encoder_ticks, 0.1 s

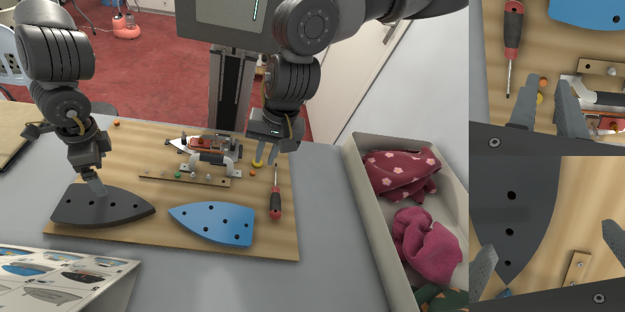R joints 99 14 -119 67 -68 19 23, 633 -200 887, 0 0 -100, -86 -52 0, 110. L joints 110 21 -115 96 -70 17 -17, 551 179 964, 0 0 -100, -1 -100 0, 18. Torso joints 713. Camera 917 126 1367, -66 -3 -75, -17 98 11
3173,2210,692,2807,1273,2260,2307,110,3302,2285,736,3136,1248,2242,1855,18,713

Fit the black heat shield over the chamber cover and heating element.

3116,2107,684,2589,1254,2307,2399,110,3302,2285,737,3136,1248,2242,1856,18,713
